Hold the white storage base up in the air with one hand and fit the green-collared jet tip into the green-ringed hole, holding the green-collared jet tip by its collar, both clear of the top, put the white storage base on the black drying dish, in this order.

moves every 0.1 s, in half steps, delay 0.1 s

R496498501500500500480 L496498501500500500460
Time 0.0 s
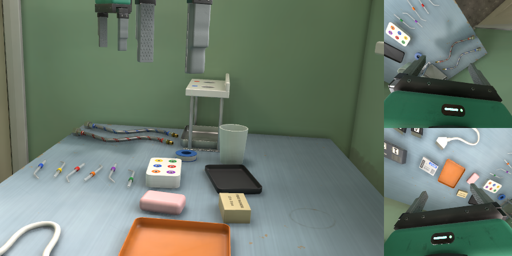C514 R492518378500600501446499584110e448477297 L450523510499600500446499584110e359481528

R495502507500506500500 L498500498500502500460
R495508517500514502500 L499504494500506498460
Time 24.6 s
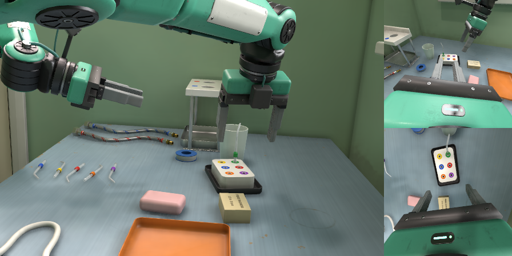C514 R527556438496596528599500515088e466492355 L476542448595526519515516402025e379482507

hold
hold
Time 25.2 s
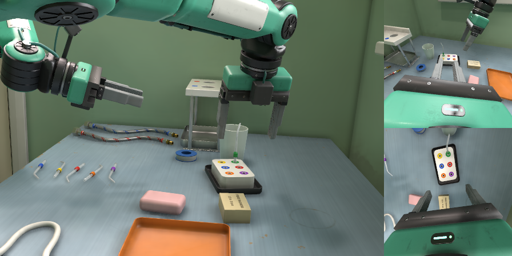C514 R527555437495596528599500516088e466491354 L476542448595526519515516402025e379482507

hold
hold
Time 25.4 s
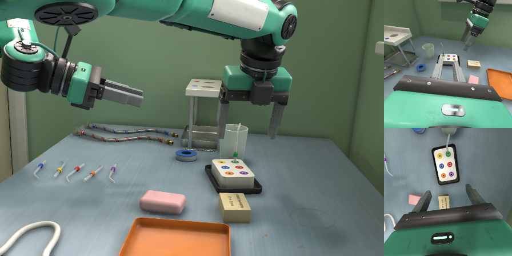C514 R527555437495596528599500516088e466491354 L476542448595526519515516402025e379482507

hold
hold
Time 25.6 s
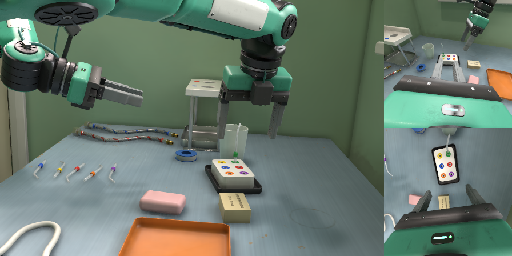C514 R527555437495596528599500516088e466491354 L476542448595526519515516402025e379482507

done
